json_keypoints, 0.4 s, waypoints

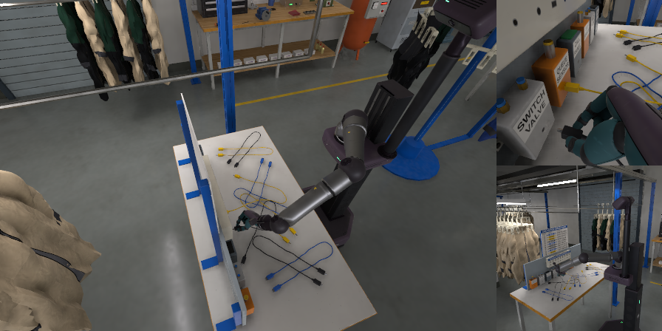R 720 196 57, 60 -1 -80, -3 -100 0, 3, tips 17 33 124, 16 58 126, 7 45 63, -10 43 56, -22 42 51. Base. Camera 863 679 1087, -23 -61 -76, -94 34 1
{"arm": {"points": [647.8, 197.7, 152.5, 720.5, 207.6, 56.9, 719.9, 184.5, 56.9], "thumb": [17.3, 33.5, 124.4], "index": [15.9, 58.4, 125.5], "middle": [6.6, 44.9, 63.0], "ring": [-10.5, 43.2, 55.7], "little": [-22.0, 41.8, 50.6]}, "base": [0.0, 0.0, 0.000]}

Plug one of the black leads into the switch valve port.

{"arm": {"points": [661.5, 200.4, 154.8, 730.7, 209.4, 56.7, 730.4, 189.5, 56.7], "thumb": [19.2, 55.8, 115.6], "index": [19.6, 37.4, 116.5], "ring": [-10.7, 43.5, 55.5], "little": [-21.6, 41.8, 50.5]}, "base": [0.7, 0.1, 0.000]}
